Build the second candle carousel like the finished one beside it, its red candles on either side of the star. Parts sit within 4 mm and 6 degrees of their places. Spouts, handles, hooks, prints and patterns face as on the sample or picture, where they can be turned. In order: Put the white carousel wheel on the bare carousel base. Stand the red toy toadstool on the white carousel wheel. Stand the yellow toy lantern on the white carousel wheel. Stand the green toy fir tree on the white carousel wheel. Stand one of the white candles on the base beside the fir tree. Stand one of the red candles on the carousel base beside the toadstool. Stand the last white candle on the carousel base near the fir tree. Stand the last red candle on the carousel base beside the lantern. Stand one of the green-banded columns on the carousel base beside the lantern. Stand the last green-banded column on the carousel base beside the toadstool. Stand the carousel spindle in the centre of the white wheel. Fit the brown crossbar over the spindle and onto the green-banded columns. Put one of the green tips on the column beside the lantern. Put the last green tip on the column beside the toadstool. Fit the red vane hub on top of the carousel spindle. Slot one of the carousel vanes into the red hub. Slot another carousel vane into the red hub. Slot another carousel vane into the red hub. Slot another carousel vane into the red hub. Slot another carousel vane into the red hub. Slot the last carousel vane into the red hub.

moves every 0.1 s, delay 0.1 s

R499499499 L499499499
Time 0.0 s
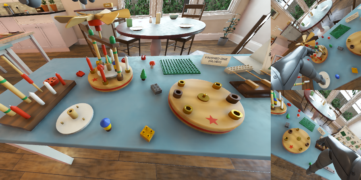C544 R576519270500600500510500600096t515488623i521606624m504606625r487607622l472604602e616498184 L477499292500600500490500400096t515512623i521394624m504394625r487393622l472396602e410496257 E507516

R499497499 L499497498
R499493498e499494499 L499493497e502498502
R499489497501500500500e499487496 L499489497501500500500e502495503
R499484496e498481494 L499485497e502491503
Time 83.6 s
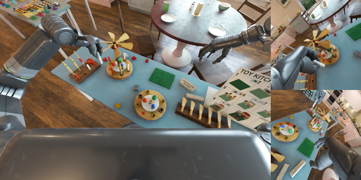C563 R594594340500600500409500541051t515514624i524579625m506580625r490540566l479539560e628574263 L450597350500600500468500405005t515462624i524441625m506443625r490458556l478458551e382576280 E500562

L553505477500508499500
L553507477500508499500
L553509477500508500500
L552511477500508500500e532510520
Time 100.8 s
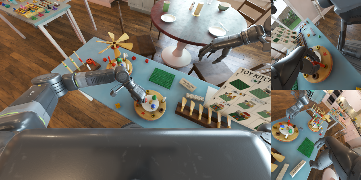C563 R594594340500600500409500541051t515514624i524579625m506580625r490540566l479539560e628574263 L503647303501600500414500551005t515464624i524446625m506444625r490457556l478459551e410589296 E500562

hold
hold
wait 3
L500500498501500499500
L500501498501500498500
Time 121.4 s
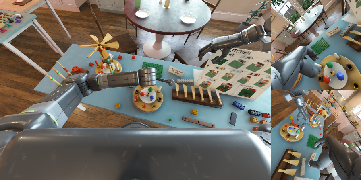C563 R594594340500600500409500541051t515514624i524579625m506580625r490540566l479539560e627574263 L522629328500600503473503404031t515476625i523431626m506430625r490460566l478461560e436595301 E500562

hold
hold
L499498500
L492489500500499500500
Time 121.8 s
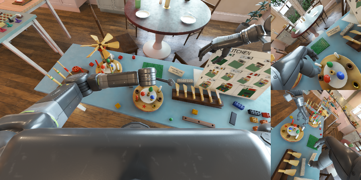C563 R594594340500600500409500541051t515514624i524579625m506580625r490540566l479539560e628574263 L523628328501600503473503404031t515476625i523431626m506430625r490460566l478461560e436595301 E500562

L484479501500498500500
L470472502500497500500
L459469504500496500500
L451470505500496500500e462485500
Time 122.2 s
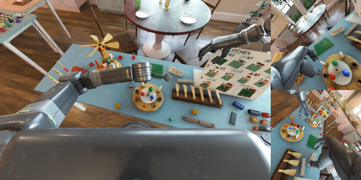C563 R594594340500600500409500541051t515514624i524579625m506580625r490540566l479539560e628574263 L514620329501600503476503403031t515476625i523431626m506430625r490460566l478461560e432593302 E500562

L448471506500496500500e459483498
L447474507499496500500e457484494
L447476508499496500500
L447478510500496500500
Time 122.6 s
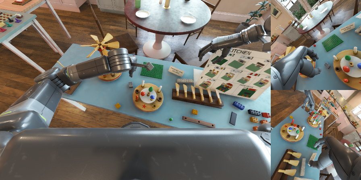C563 R594594340500600500409500541051t515514624i524579625m506580625r490540566l479539560e628574263 L493609332501600503482503402031t515476625i523431626m506430625r490460566l478461560e414586300 E500562

L446479510500495500500
L445481512499495501500
L445483513499495501500
L445485515500496500500e463481475
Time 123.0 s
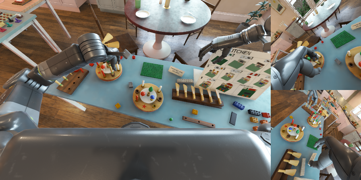C563 R594594340500600500409500541051t515514624i524579625m506580625r490540566l479539560e628574263 L471600337500600502488502401031t515476625i523431626m506430625r490460566l478461560e397580293 E500562

L445487516500496500500e464481473
L445489518500495500500e469483473
L445491520500495500500
L446493521500496500500
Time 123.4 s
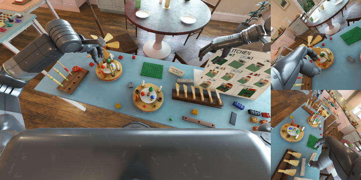C563 R594594340500600500409500541051t515514624i524579625m506580625r490540566l479539560e628574263 L448596344500600502495502400031t515476625i523431626m506430625r490460566l478461560e382573282 E500562

L446496522500496500500
L447500524500495500500
L447503525500495500500
L449508525500495500500
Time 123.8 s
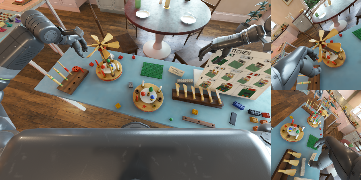C563 R594594340500600500409500541051t515514624i524579625m506580625r490540566l479539560e628574263 L426595354500600501501501400031t515476625i523431626m506430625r490460566l478461560e375569273 E500562

L450512526500495500500
L452518527500495500500
L456523526501495501500
L460530525501495501500
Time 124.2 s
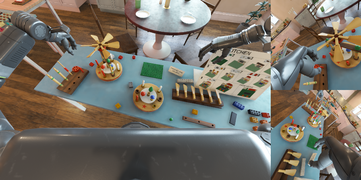C563 R594594340500600500409500541051t515514624i524579625m506580625r490540566l479539560e628574263 L405601365501600500508500400031t515476625i523431626m506430625r490460566l478461560e374569270 E500562

L463537523500495500500e506508506
L469543520500495500500
L475546517500495500500
L482553513500496501500
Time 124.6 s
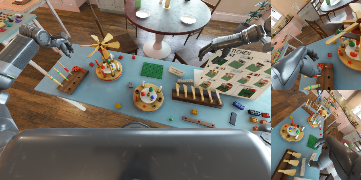C563 R594594340500600500409500541051t515514624i524579625m506580625r490540566l479539560e629574263 L390617374501600500515500401031t515476625i523431626m506430625r490460566l478461560e376572272 E500562

L487553509501496501500
L493551505501496500500
L496546503501496500500
L499534501500497500500
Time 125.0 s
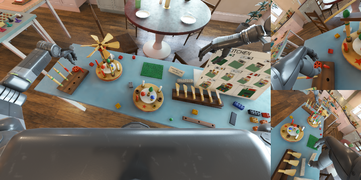C563 R594594340500600500409500541051t515514624i524579625m506580625r490540566l479539560e629574263 L385639378501600500521500402031t515476625i523431626m506430625r490460566l478461560e382580276 E500562

L500524499500498501500
L501512499
L500506499
hold
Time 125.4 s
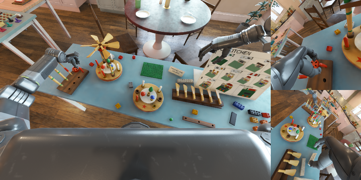C563 R594594340500600500409500541051t515514624i524579625m506580625r490540566l479539560e628574263 L384648378500600500523500403031t515476625i523431626m506430625r490460566l478461560e385585277 E500562

hold
L501499499
hold
L500499499
hold
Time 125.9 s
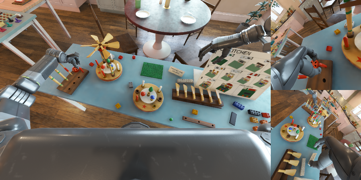C563 R594594340500600500409500541051t515514624i524579625m506580625r490540566l479539560e628574263 L384649378500600500523500403031t515476625i523431626m506430625r490460566l478461560e385585277 E500562

hold
hold
L500499499
hold
L501499499
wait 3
L500509499
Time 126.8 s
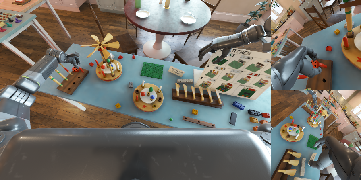C563 R594594340500600500409500541051t515514624i524579625m506580625r490540566l479539560e628574263 L385649378500600500523500403031t515476625i523431626m506430625r490460566l478461560e385585277 E500562

L499519499
L499524498500499499500
L499521499t500496500i500503500m500502501
L500515499500500500500t500494500i500505500m500504501
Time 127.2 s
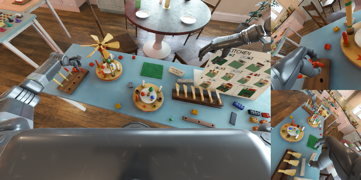C563 R594594340500600500409500541051t515514624i524579625m506580625r490540566l479539560e628574263 L385656378501600500524500403030t515476625i523431626m506430625r490460566l478461560e387588278 E500562

L500507499t500494500i500506500m500505500
Lt500494500i500506500m500506500
L500500499t500495500i500506500m500506500
Lt500495500i500506500m500506500
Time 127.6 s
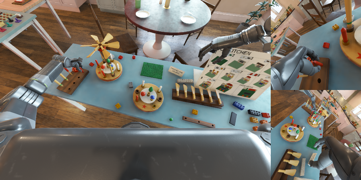C563 R594594340500600500409500541051t515514624i524579625m506580625r490540566l479539560e628574263 L385660378500600500524500403016t515468625i523438626m506437626r490460566l478461560e389589279 E500562

Lt500495500i500506500m500506500
Lt500494500i500506500m500506500
Lt500498499i500502499m500502499
Lt501492497i499503498m500503498r500500499l500500499
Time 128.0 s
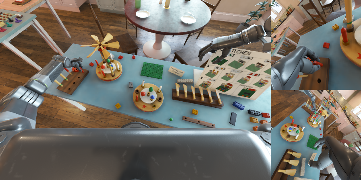C563 R594594340500600500409500541051t515514624i524579625m506580625r490540566l479539560e628574263 L385660378500600500524500403008t515465626i524444626m506442627r490460566l478461560e389589279 E500562

Lt501486495i499505498m500505497r500500497l501500497
L500497499t502484494i499507497m499507496
L500487499r500500497l501499497e493492498
L500474499500501500500i498508497r500500497l501499497
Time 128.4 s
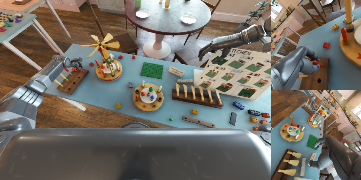C563 R594594340500600500409500541051t515514624i524579625m506580625r490540566l479539560e628574263 L385659378500600500524500403005t515463624i524444625m506442625r490460563l479461557e389589279 E500562

L500459499500505500500m500507497
L501448499500510500500r500500497l500500498
L503443497500514500500
L506443496500515499500r500499497l500500498
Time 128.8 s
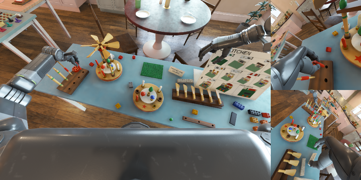C563 R594594340500600500409500541051t515514624i524579625m506580625r490540566l479539560e629574263 L385642378500600500514500401005t515463624i524444625m506442625r490460560l479460554e383583277 E500562

L509443495500515499500
L511444494500514500500
L515445493500514500500r500499498l500499499
L519446491500515500500
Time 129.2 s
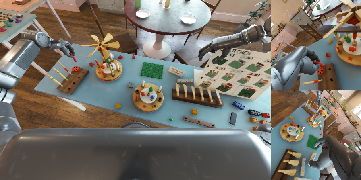C563 R594594340500600500409500541051t515514624i524579625m506580625r490540566l479539560e629574263 L389618376500600500493500400005t515463624i524444625m506442625r490459558l479460552e378574274 E500562

L524450488500514500500e494482500
L528452486500514499500r499499499l500499499
L532457484500514499500
L537460483500515500500
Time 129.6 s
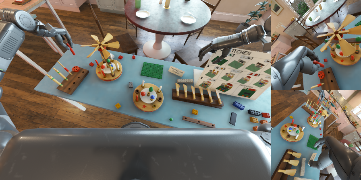C563 R594594340500600500409500541051t515514624i524579625m506580625r490540566l479539560e628574263 L400598371500600501473501404005t515463624i524444625m506442625r490458556l478459551e375567274 E500562

L542467480499514500500
L546472478499514500500
L548480477500515500500
L548486476500515499500
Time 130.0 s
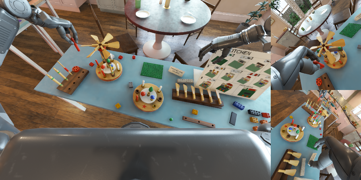C563 R594594340500600500409500541051t515514624i524579625m506580625r490540566l479539560e628574263 L418585363500600500453500412005t515463624i524444625m506442625r489458556l478458551e376564276 E500562

L549491475500514499500
L551495474499514499500e506500509
L550500474499514500500
L550503474500514500500
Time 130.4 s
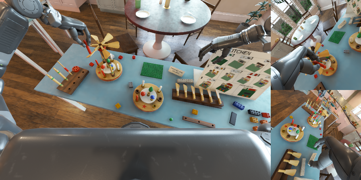C563 R594594340500600500409500541051t515514624i524579625m506580625r490540566l479539560e628574263 L439582353500600500436500423005t515463624i524444625m506442625r489458556l478458551e378565279 E500562

L549508474500514500500t501486496r500499500
L548511474500515499500
L547513474500515499500
L547514473500514499500
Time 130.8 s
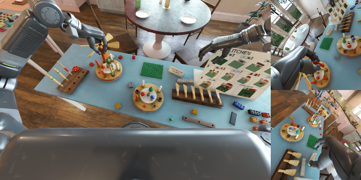C563 R594594340500600500409500541051t515514624i524579625m506580625r490540566l479539560e628574263 L459586343500600500421500439005t515463624i524444625m506442625r490457556l478458551e382568284 E500562

L547517473500514500500
L545519473500514500500
L544521473500514499500
L544522474500515499500
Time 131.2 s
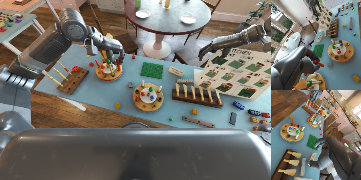C563 R594594340500600500409500541051t515514624i524579625m506580625r490540566l479539560e628574263 L479593332500600500410500456005t515463624i524444625m506442625r490457556l478458551e390573291 E500562

L543524474500515500500
L542525474500514500500
L541527473500514500500
L539528474500514499500
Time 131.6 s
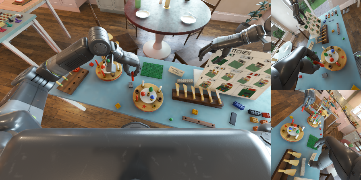C563 R594594340500600500409500541051t515514624i524579625m506580625r490540566l479539560e628574263 L497604322500600500403500476005t515463624i524444625m506442625r490457556l478458551e402581296 E500562

L539530474500514499500
L538532475500514500500
L537533476500514500500
L535535476500515499500
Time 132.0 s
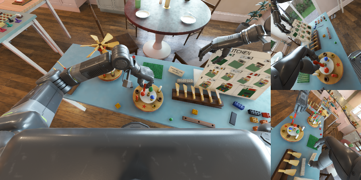C563 R594594340500600500409500541051t515514624i524579625m506580625r490540566l479539560e628574263 L514617311500600500400500496005t515463624i524444625m506442625r490457556l478458551e415589299 E500562

L533538477500515499500
L531539479501514499500e529515498
L525538483501512499500
L517536487500511500500
